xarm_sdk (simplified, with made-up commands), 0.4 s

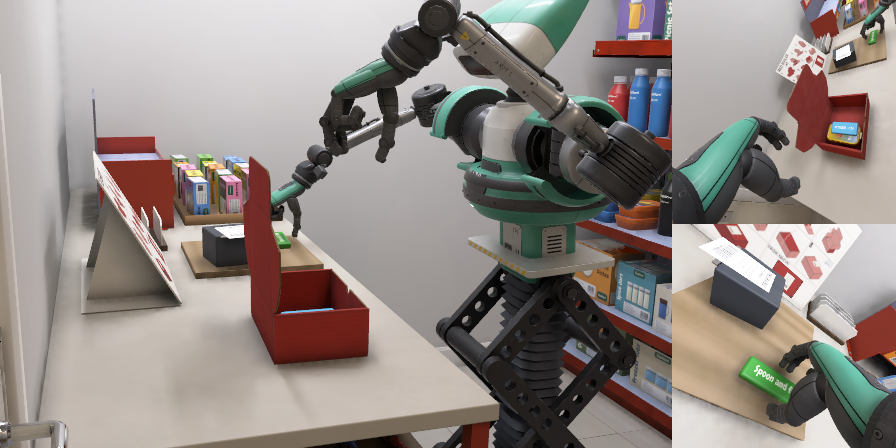R 420 -510 924, 0 0 -100, 100 -3 0, 56, tips 15 11 124, 24 82 125, 6 83 125, -10 41 66, -22 39 59. L 471 355 1246, 5 -6 -100, -70 71 -8, 50, tips 15 -14 124, 24 -79 125, 6 -80 125, -10 -40 66, -22 -39 60. Base. Camera 789 1403 1379, -25 -94 -22, -97 26 1
right.set_servo_cartesian([419.5, -510.1, 924.3, 180.0, -0.2, 88.3])
right.set_gripper_position(498)
right.move_thumb(15.3, 11.2, 124.5)
right.move_index(23.6, 82.2, 125.1)
right.move_middle(6.3, 82.8, 125.2)
right.move_ring(-10.2, 40.8, 65.6)
right.move_little(-21.7, 39.2, 59.4)
left.set_servo_cartesian([470.9, 354.6, 1246.1, -175.5, -0.2, -135.3])
left.set_gripper_position(440)
left.move_thumb(14.9, -14.5, 124.2)
left.move_index(23.7, -78.8, 124.9)
left.move_middle(6.3, -79.5, 125.0)
left.move_ring(-10.4, -40.0, 66.1)
left.move_little(-21.8, -39.0, 59.7)
base.move(0.0, 0.0, 0.0)

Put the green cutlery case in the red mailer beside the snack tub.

right.set_servo_cartesian([420.2, -510.0, 909.1, 179.8, -0.1, 88.2])
right.set_gripper_position(495)
right.move_thumb(15.5, 11.4, 124.5)
right.move_index(23.8, 81.6, 125.1)
right.move_middle(6.3, 82.2, 125.2)
right.move_ring(-10.2, 40.8, 65.4)
right.move_little(-21.3, 38.8, 59.1)
left.set_servo_cartesian([470.5, 355.0, 1246.3, -175.5, -0.2, -135.3])
left.set_gripper_position(435)
left.move_thumb(15.0, -14.6, 124.2)
left.move_middle(6.3, -78.9, 125.0)
left.move_little(-21.5, -39.0, 59.8)
base.move(0.0, 0.1, 0.0)
